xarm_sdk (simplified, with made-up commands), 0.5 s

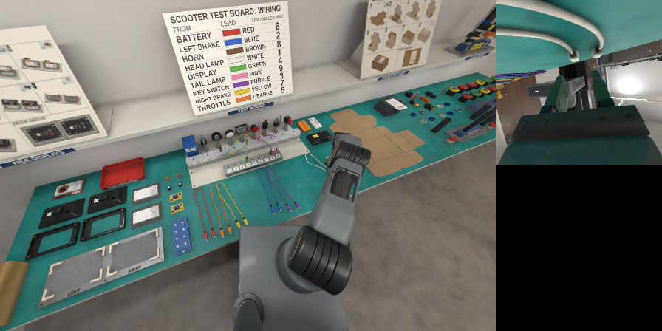R 437 -258 854, -80 19 -58, -23 -97 0, 40. Base. Head 0 55. Camera 12 166 1559, 57 0 -82, 0 -100 0
arm.set_servo_cartesian([437.0, -257.9, 853.9, 179.9, 54.9, -13.4])
arm.set_gripper_position(364)
base.move(0.0, 0.0, 0.0)
head.move(0.0, 55.0)

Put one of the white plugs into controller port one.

arm.set_servo_cartesian([440.3, -257.1, 848.8, 179.6, 54.9, -15.4])
arm.set_gripper_position(228)
head.move(-0.1, 54.9)
